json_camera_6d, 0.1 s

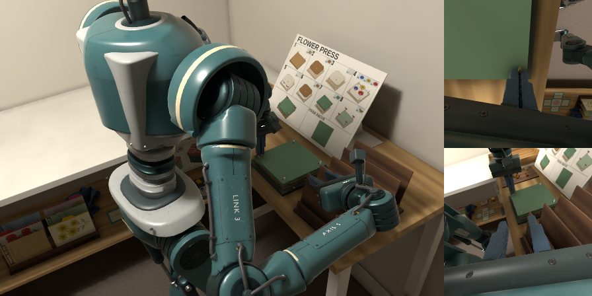R 232 71 895, -26 -20 94, 94 -27 20, 32. L 119 8 1206, 8 80 60, -96 23 -17, 2. Base. Camera 793, -9 -80 -60
{"right": {"position": [0.232, 0.071, 0.895], "rotation": [-0.211, -0.942, -0.262, 0.942, -0.267, 0.201], "gripper": 0.032}, "left": {"position": [0.119, 0.008, 1.206], "rotation": [0.275, 0.557, -0.784, -0.958, 0.228, -0.174], "gripper": 0.002}, "base": [0.000, 0.000, 0.000]}

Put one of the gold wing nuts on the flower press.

{"right": {"position": [0.232, 0.071, 0.895], "rotation": [-0.211, -0.942, -0.262, 0.942, -0.267, 0.201], "gripper": 0.032}, "left": {"position": [0.118, 0.011, 1.206], "rotation": [0.207, 0.571, -0.794, -0.975, 0.189, -0.119], "gripper": 0.038}, "base": [0.000, 0.000, 0.000]}
